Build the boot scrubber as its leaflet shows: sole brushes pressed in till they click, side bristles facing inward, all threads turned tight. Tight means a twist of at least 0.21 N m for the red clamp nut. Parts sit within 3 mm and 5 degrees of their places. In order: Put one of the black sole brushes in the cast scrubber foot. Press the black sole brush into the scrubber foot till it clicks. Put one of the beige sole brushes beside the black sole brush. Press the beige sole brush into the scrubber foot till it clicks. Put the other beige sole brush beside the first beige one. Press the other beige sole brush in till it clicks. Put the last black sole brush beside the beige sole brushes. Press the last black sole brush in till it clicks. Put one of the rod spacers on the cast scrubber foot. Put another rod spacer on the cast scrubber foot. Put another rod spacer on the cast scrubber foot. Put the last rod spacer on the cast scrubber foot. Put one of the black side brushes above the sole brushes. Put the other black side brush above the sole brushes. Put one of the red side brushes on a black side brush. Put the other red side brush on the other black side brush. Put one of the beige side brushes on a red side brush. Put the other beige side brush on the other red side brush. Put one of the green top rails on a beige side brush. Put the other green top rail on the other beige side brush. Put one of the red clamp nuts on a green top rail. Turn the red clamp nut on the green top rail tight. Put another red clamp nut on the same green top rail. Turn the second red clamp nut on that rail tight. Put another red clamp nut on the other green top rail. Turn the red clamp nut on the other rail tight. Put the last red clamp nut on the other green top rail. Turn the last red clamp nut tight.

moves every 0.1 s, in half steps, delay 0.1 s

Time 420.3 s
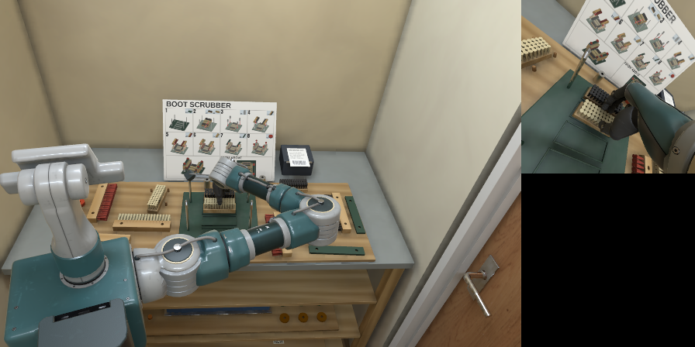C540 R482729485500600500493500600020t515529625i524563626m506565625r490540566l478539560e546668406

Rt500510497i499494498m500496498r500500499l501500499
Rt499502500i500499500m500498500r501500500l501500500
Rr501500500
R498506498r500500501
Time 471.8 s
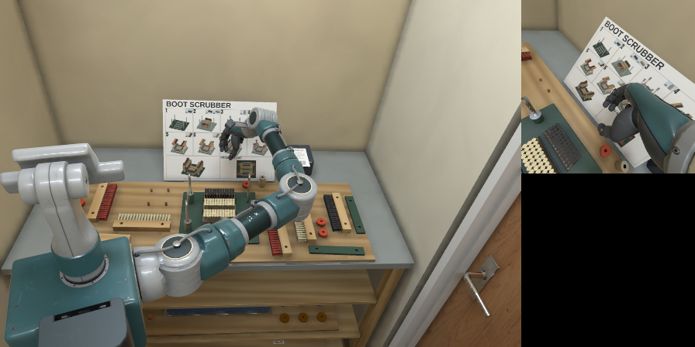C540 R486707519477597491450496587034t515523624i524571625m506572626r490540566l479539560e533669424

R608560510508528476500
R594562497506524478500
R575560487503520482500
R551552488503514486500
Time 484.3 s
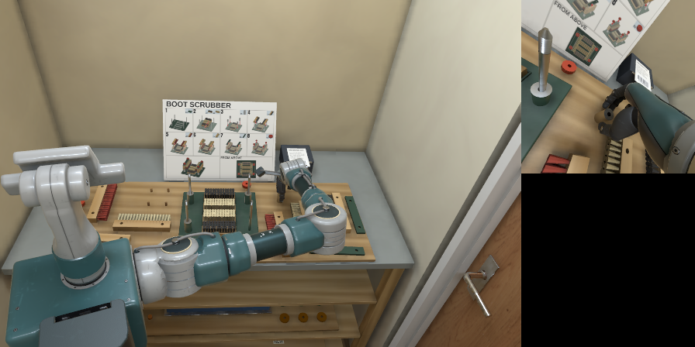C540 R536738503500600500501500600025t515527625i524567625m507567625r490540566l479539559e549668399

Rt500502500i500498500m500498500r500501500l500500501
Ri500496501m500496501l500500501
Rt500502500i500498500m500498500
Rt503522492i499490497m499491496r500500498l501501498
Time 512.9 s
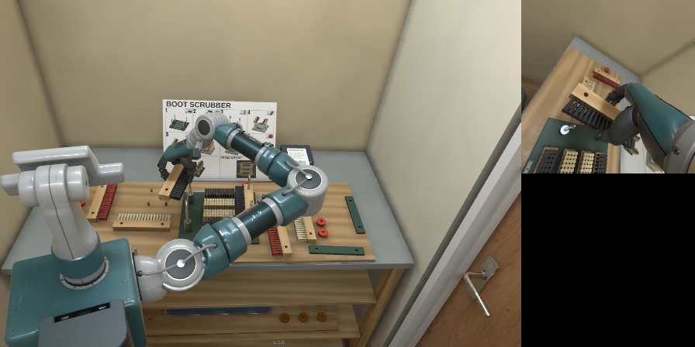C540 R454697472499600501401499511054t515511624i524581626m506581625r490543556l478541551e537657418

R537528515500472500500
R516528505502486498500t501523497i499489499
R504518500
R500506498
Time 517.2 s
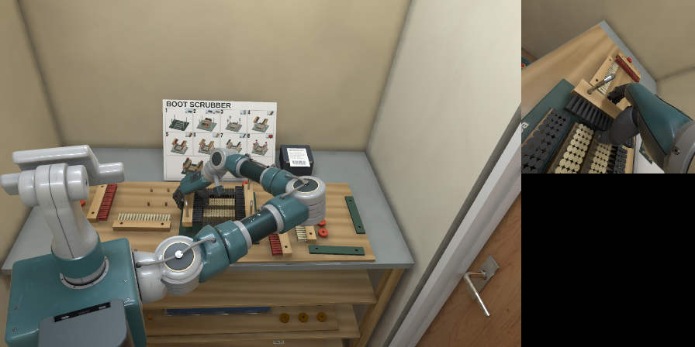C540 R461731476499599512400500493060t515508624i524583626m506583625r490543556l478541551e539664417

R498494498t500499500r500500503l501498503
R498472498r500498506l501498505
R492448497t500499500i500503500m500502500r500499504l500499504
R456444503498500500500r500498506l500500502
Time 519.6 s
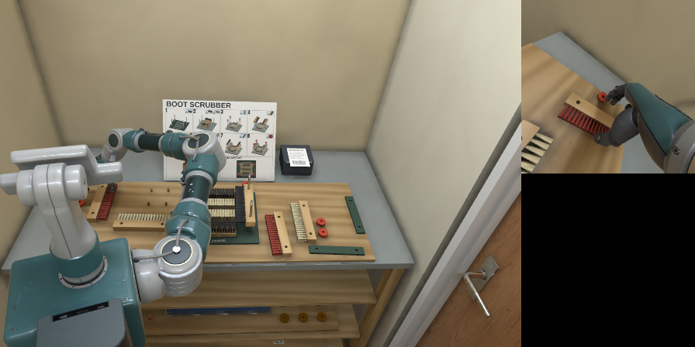C540 R381730487500600500400500493068t515505624i524588626m506588625r490540566l478539559e474660453

R502528498
R502538498
R500536498e494522502
R498534496e492520501
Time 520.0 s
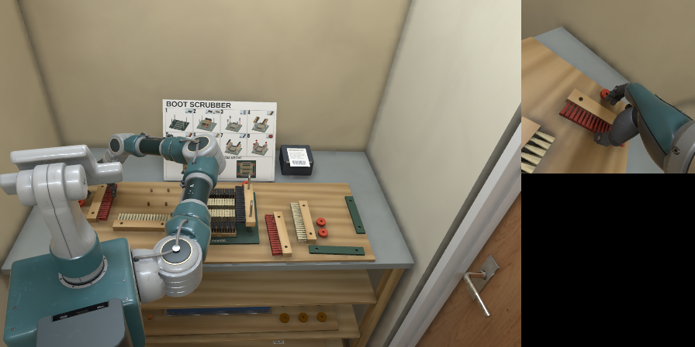C540 R382735487500600500400500494068t515505624i524588626m506588625r490540566l478539559e474663453

R498530496e492520501
R498522496e492516501
R500514498e494512502
Re500510500
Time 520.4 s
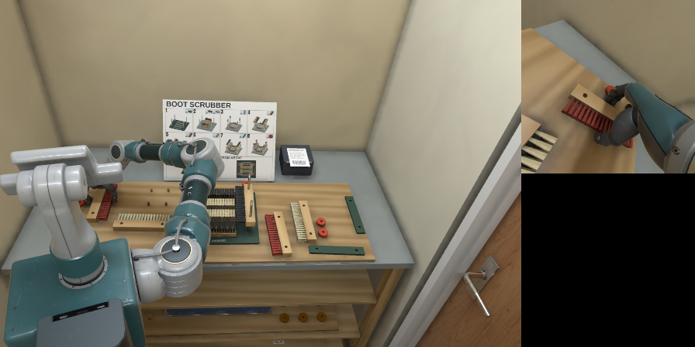C540 R382741487500600500400500493068t515505624i524588626m506588625r490540566l478539559e473666453

R500502498
hold
Rt500503500i500498500m500497500
Rt500505500i500496500m500495500
Ri500496500m500495500
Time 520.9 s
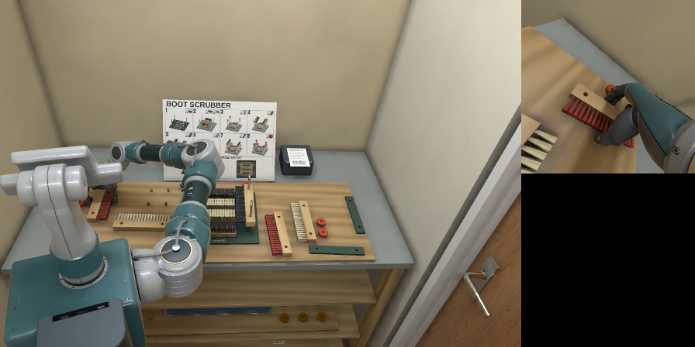C540 R382742487500600500400500493067t515506624i524588626m506588625r490540566l478539559e473667453

Rt500505500i500496500m500495500
Rt500504500i500495500m500496500
Rt500499500m501500500
Rt500508500m500496500
Rt501527496i499489499m500487498r500500498l500500498
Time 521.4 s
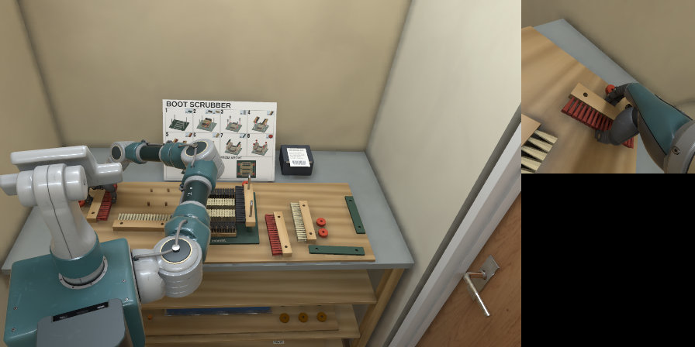C540 R382742487500600500400500493058t515510625i524582626m507583625r490540566l478539559e473667453

Rt503544488i498480497m499479494r500500497l501500497
Rt504547485i498477496m499477493
R498496498t504544486m499476493r500500497l501501497
R498490498t503538490i499480497m500480495r500500497
R498482496t502531493i499484498m500483496l500500498
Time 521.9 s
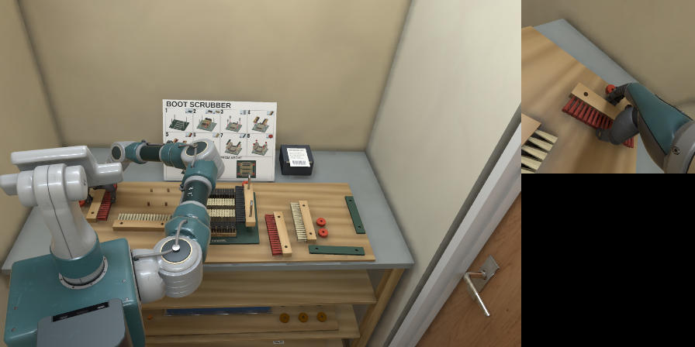C540 R382742487500600500400500493053t515513624i523582626m506582625r490540563l479540556e473667453

R498472496t501522496i499488498m500487497r500500497l500500498
R500466498t501516498i499491499m499490498l500500498e500482500
R500464498t501512499i500493500m499492499r500501497l500501498e498478500
R500468496t501510499i500495500m500494499l500501498
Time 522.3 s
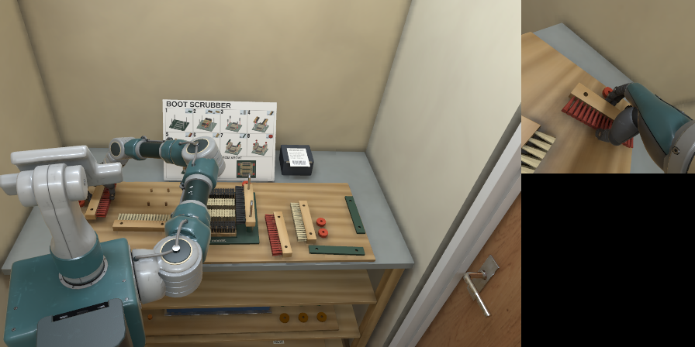C540 R382737487500600500400500494055t515512625i523582625m506582625r490540559l479540553e473664453

R498480496t501510499i500496500r500501498
Rt501515498i499494499m500492498r500501499
Rt501524497i499489499m500488498
Rt501531494i499485498m499485496r499501499
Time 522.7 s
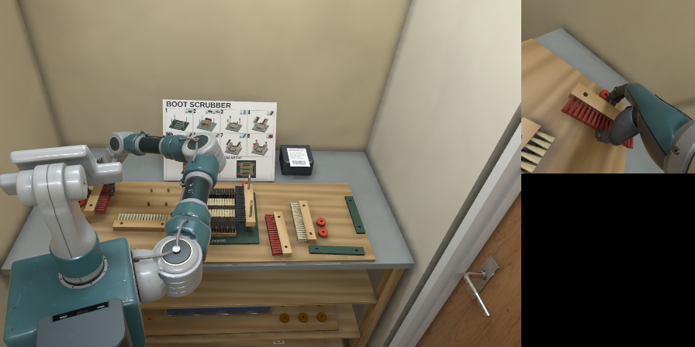C540 R382733487500600500400500493055t516511624i524582626m506581625r490541557l478541551e474661453

Rl500501500
R506486494i499486498r500501499
R521464493t502528495m500486497
R547442491t502526496i499488499m500487497
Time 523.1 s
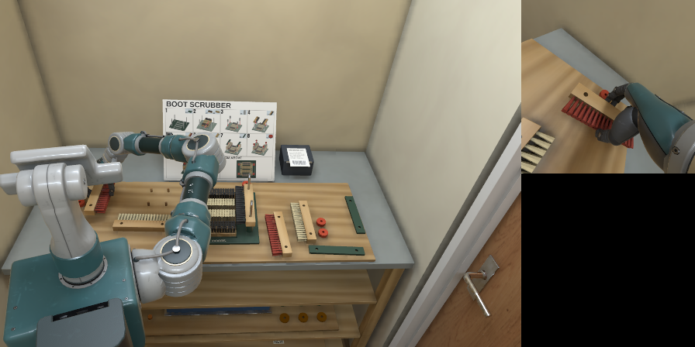C540 R382732487500600500400500493054t515512624i524581625m506581625r490542556l478542551e474661453

R575434487t501523496i499489499m500488497
R593436485500498500500t501521497i499491499m500489498e594466477
R599440483t501519497m500490498e592470473
R601446483t501518498i500492499e593478467
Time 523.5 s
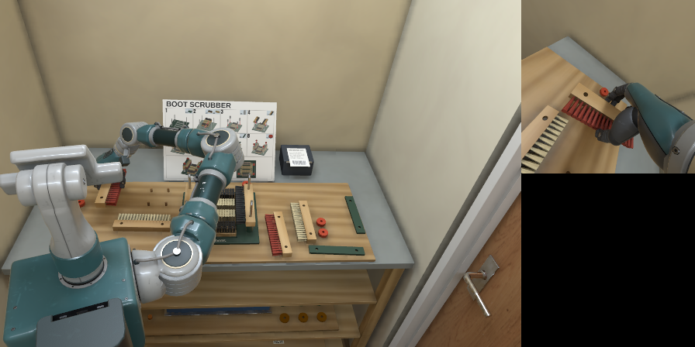C540 R395720485499600501400499493054t515512624i523581625m506581625r490543556l478542551e489654450

R603450483500500500500e595488461
R607454484t501520497i500491499e593494457
R610456482t501523496i499490499m499489497e590498452
R610458482500498498500t501524496m499488497
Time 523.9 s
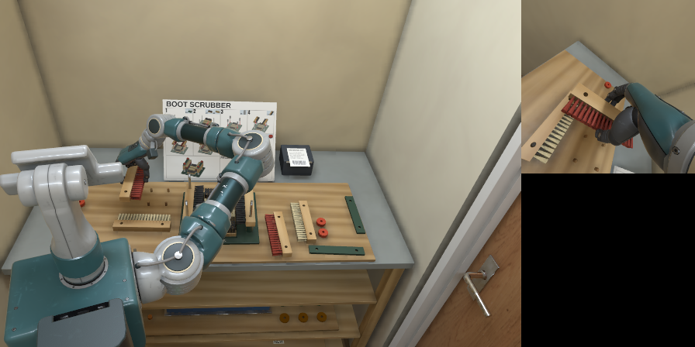C540 R417710482498600501400499493055t515511624i524581625m507581625r490543556l478542551e508651442

R610462482
R612466482i499489499
R614472482
R605480484500500498500e560520444
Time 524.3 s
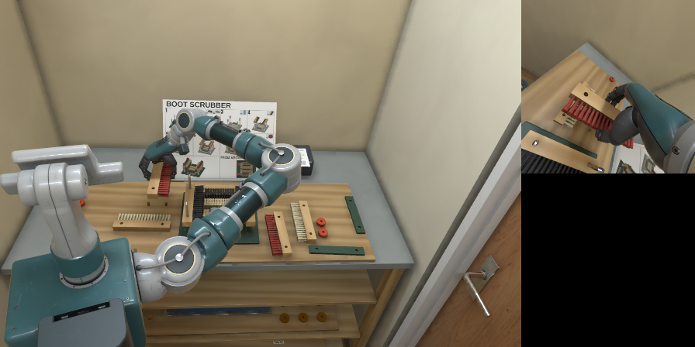C540 R439702479499600502400499492054t515512624i523581625m506581625r490543556l478542551e525653430

R591490487e548518451
R567502489
R543514493
R520516495
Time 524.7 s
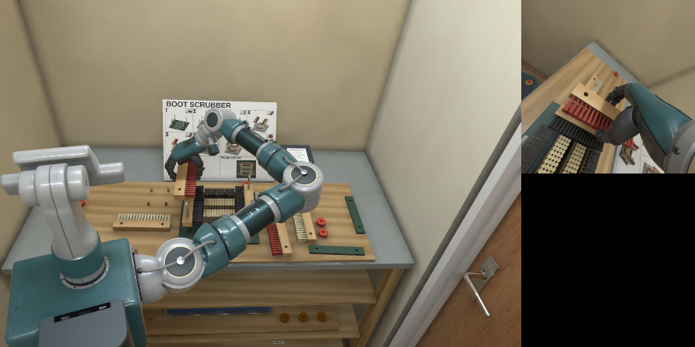C540 R458700476499600502400499492054t515512624i523581625m506581625r490543556l478542551e536657420

R506510496
hold
hold
hold
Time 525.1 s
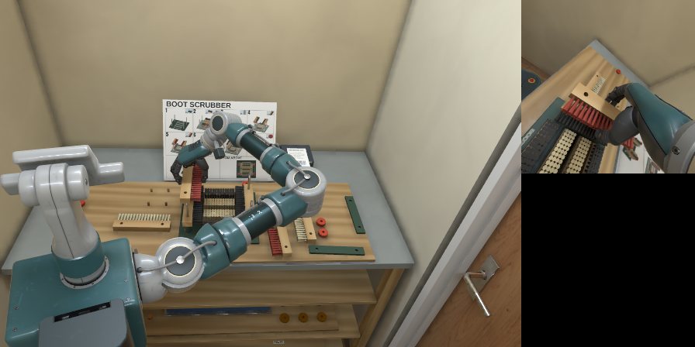C540 R461703476500600502400500492054t515512624i523581625m506581625r490543556l478542551e537658419

R500504496
R500512496502500502500
R500516496
R500516498
R498518498500502500500
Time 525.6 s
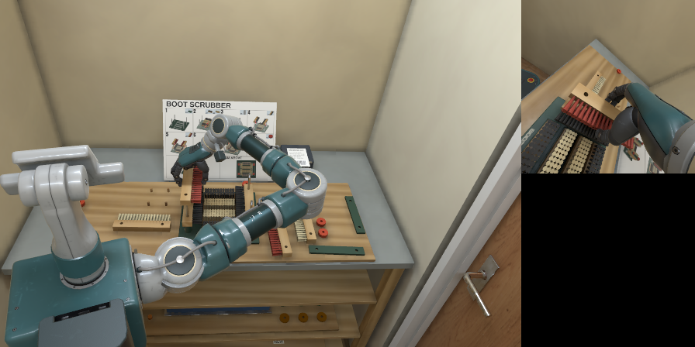C540 R461705476499600502400499492054t515512624i523581625m506581625r490543556l478542551e538659418

R498522498
R498538496
R498552496
R498562496
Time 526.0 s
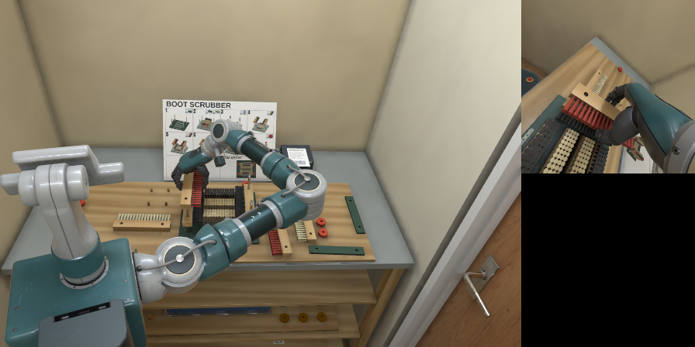C540 R461710476499600502400499493054t515512624i523581625m506581625r490543556l478542551e538661418

R498560498
R498544498
R498522498
hold
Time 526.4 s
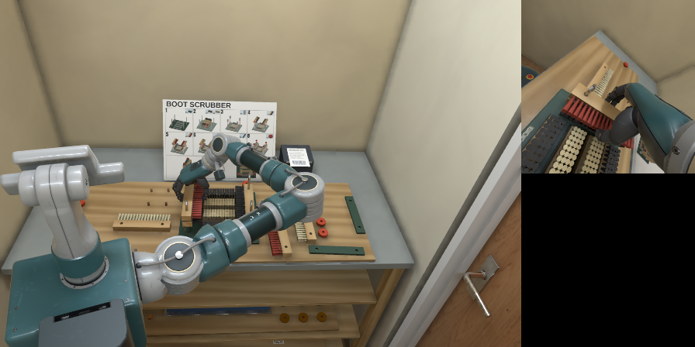C540 R461722476499600502400499493054t515512624i523581625m506581625r490543556l478542551e537663419

R500500496
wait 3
Rt500512499i500495500m500494499
Rt500499500i500499500m500499500
Ri500501500m500501500
Rt500499500i500502500m500501500
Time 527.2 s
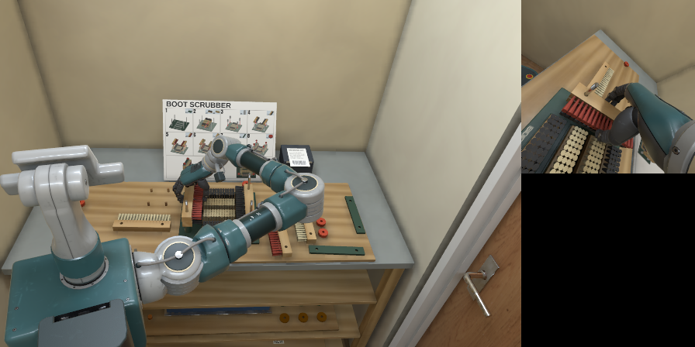C540 R461723476499600502400499493057t515510624i523582625m506582625r490543556l478542551e538663419

Rt500499500i500502500m500502500
Rt500498500i500503500m500503500
Rt500497500i500503500m500504500
Rt500497500i500502500m500502500r500500501
Rt500499500r500498504l500500503
Rr500499504l501498505
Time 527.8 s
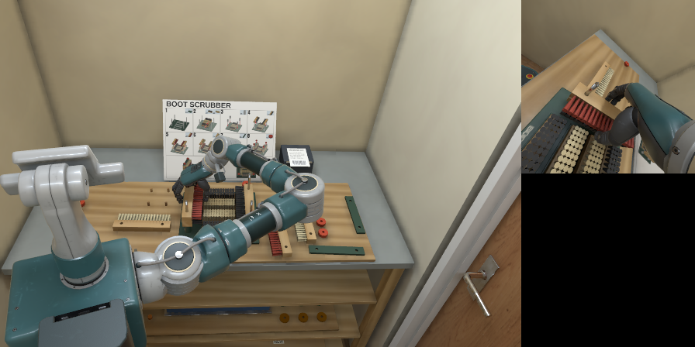C540 R461723476499600502400499493064t515507624i523586625m506586625r490543556l478542551e538663419

R498482498r500498507l501497504e500490498
R498454498l501498504
R515428493t500498500i500502500m500502500r500499505l500499503
R545414485500498500500r500500502l500500502
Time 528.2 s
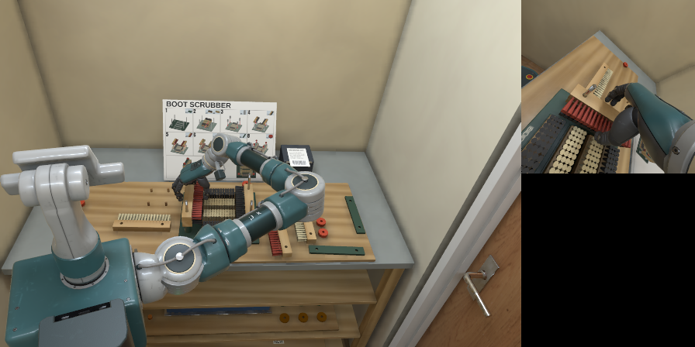C540 R461719476499600502400499493064t515507624i523586625m506586625r490540563l479539556e538662418

R576414479t500499500r500500502l500500502
R596426477498496500500
R606442474
R612454474498496498500
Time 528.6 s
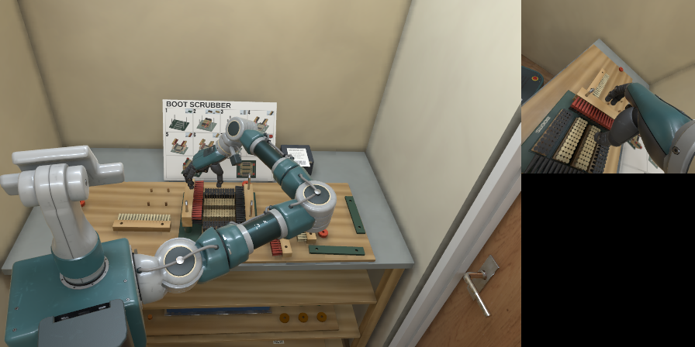C540 R472705473498600503400498492068t515505624i523588625m506588625r490540566l479539559e543664410

R616466472
R620476471498496498500
R620492471
R620510471498496498500
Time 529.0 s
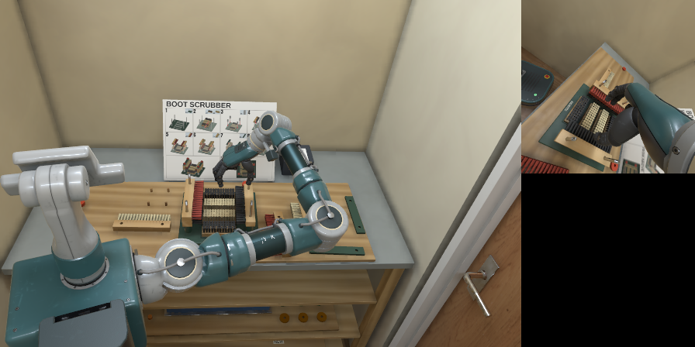C540 R498696467498600502401499489068t515505624i523588625m506588625r490540566l479539559e548669400

R614534472e511530463
R604560475498498498500e509534465
R584584480498498498500
R563602483
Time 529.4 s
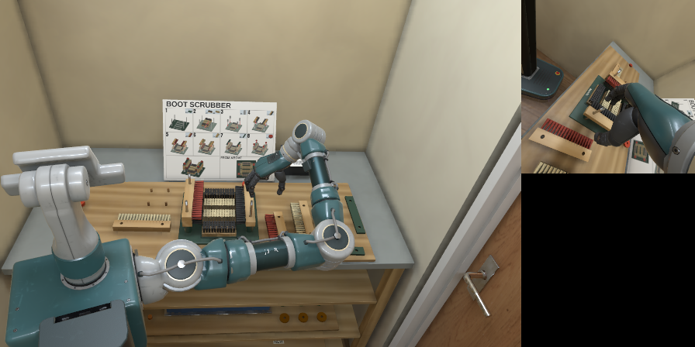C540 R518700462498600502401499488068t515505624i523588625m506588625r490540566l479539559e551676391

R543604487
R525594492
R510574495
R502554496
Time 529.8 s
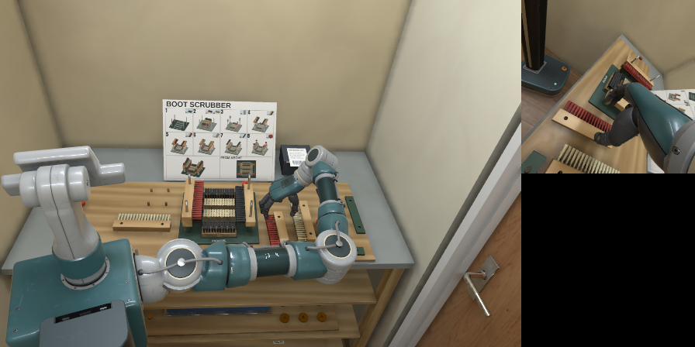C540 R531722460499600500401499487068t515505624i523588625m506588625r490540566l479539559e552678386

R500532498e498508500
Re498508502
hold
hold
